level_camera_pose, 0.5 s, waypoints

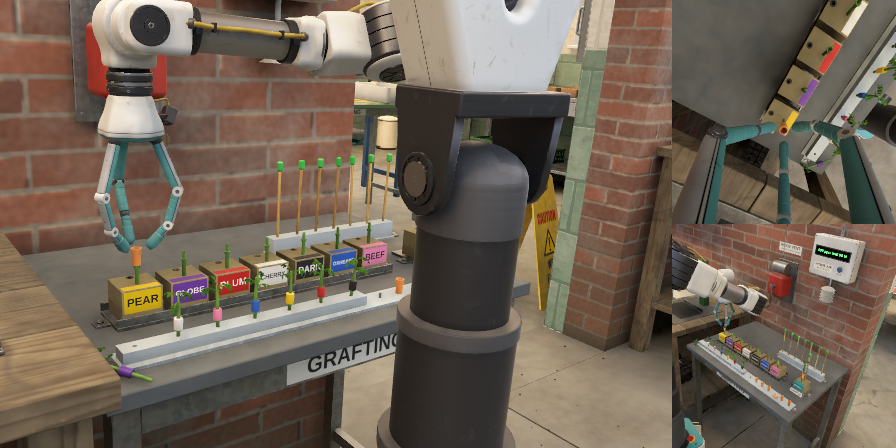R -269 279 872, 0 100 0, 60 0 -80, 28, tips 0 -21 200, 18 11 199, -17 10 199. Camera 401, 1 27 96, 100 -5 0
R433570468500600500560500420028t500500500i500500500m500500500

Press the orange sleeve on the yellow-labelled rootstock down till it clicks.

R433574468500600500560500420018t500506500i496498500m504498500
